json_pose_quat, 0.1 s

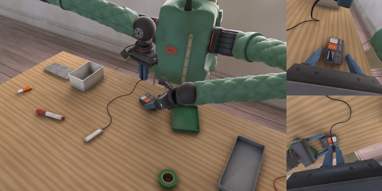R 508 -68 993, -1 0 -100, -37 -93 0, 11. L 518 -12 879, -29 -71 -64, -93 37 0, 78. Camera 1246 216 1541, -72 -28 -64, -37 93 1
{"right": {"position": [0.508, -0.068, 0.993], "rotation": [0.000, -0.982, 0.189, 0.003], "gripper": 0.011}, "left": {"position": [0.518, -0.012, 0.879], "rotation": [0.352, 0.509, -0.749, 0.236], "gripper": 0.078}}

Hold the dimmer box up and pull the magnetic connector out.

{"right": {"position": [0.508, -0.057, 0.992], "rotation": [0.001, -0.978, 0.208, -0.001], "gripper": 0.000}, "left": {"position": [0.532, 0.023, 0.904], "rotation": [0.350, 0.508, -0.750, 0.239], "gripper": 0.083}}
